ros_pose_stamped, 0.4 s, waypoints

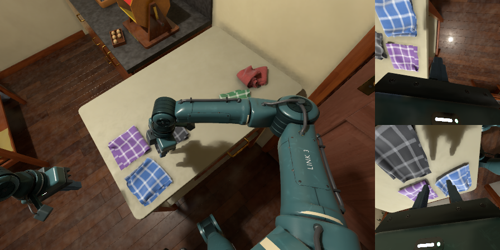R 454 -158 927, 4 31 -95, -99 13 0, 43. L 490 124 956, 0 -17 -99, 10 98 -17, 0. Base. Camera 209 -175 1505, 41 -17 -90, -56 -83 -9
right_pose: {position: {x: 0.4538, y: -0.1584, z: 0.9271}, orientation: {x: -0.653, y: 0.741, z: 0.104, w: 0.120}}
right_gripper: {position: 0.0430}
left_pose: {position: {x: 0.4900, y: 0.1238, z: 0.9565}, orientation: {x: 0.050, y: 0.995, z: -0.084, w: 0.003}}
left_gripper: {position: 0.0000}
base: {forward: 0.0000, left: 0.0000, turn_left: 0.000}

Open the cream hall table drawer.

right_pose: {position: {x: 0.4134, y: -0.2971, z: 0.9269}, orientation: {x: -0.658, y: 0.752, z: 0.035, w: 0.035}}
right_gripper: {position: 0.0390}
left_pose: {position: {x: 0.4900, y: 0.1239, z: 0.9564}, orientation: {x: 0.050, y: 0.995, z: -0.084, w: 0.003}}
base: {forward: 0.0000, left: -0.0003, turn_left: 0.000}
